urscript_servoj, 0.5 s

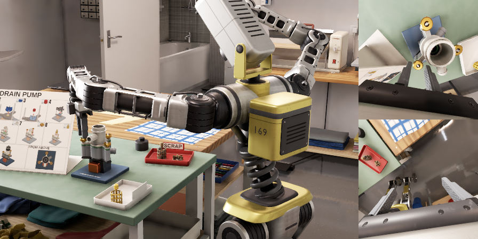R joints 145 62 -112 95 -63 115 -146, 370 -350 359, 0 0 -100, 0 -100 0, 110. L joints 98 37 -97 61 -81 93 -80, 561 276 152, -4 -3 -100, -97 25 3, 31. Torso joints 443. Base. Camera -959 1225 704, 71 -65 -27, -68 -73 0
servoj([2.5277, 1.0878, -1.9590, 1.6541, -1.0945, 2.0036, -2.5543]) # right
rq_move(0) # right
servoj([1.7144, 0.6380, -1.6914, 1.0703, -1.4116, 1.6174, -1.3972]) # left
rq_move(183) # left
set_torso([0.443])
set_base([0.000, 0.000, 0.0000])

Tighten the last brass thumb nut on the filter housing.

servoj([1.7354, 0.6332, -1.7326, 1.0599, -1.3836, 1.6005, -0.2752]) # left
set_base([0.000, 0.000, -0.0002])
